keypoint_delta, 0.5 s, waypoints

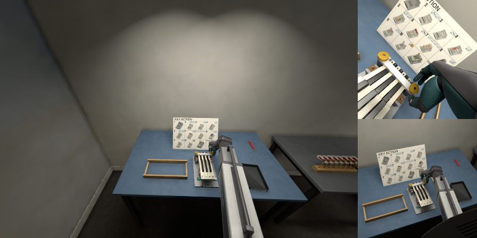R 266 758 650, 1 100 -9, -15 9 98, 34, tips 15 23 122, 24 72 123, 6 72 122, -8 31 78, -18 32 70. Base. Camera 872, 0 56 83, 100 0 0

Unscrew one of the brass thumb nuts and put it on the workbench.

R507499496431501524538501492t500500500m500500500r500500500l500500501 B500500500
